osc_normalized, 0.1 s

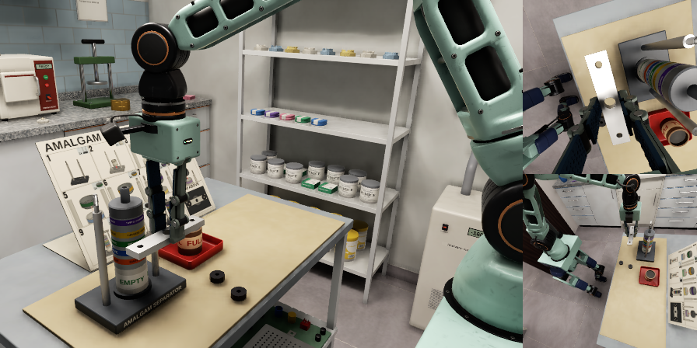R 497 202 199, 0 1 -100, 100 7 0, 29. Base. Camera 25 579 502, 57 -75 -33, -79 -61 4

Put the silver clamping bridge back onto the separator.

[0.099, 0.006, 0.137, 0.000, 0.000, 0.000, 0.71, 0.000, 0.000, 0.000]
